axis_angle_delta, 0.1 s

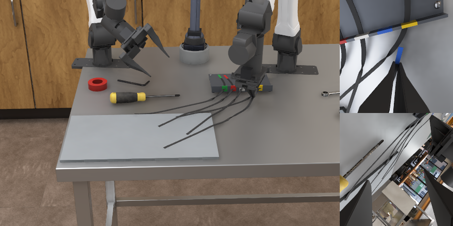R 253 -93 81, 46 75 -47, -42 65 63, 75. L 291 189 18, 0 0 -100, 32 95 0, 6. Camera 1754 105 754, -87 -9 -48, -10 99 -1

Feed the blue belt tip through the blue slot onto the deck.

right position: 0.0 0.0 0.0; rotation: -0.18 0.18 0.97 0.1
left position: -0.4 -0.9 0.1; rotation: -0.05 -0.09 0.99 3.8; gripper: 0.4
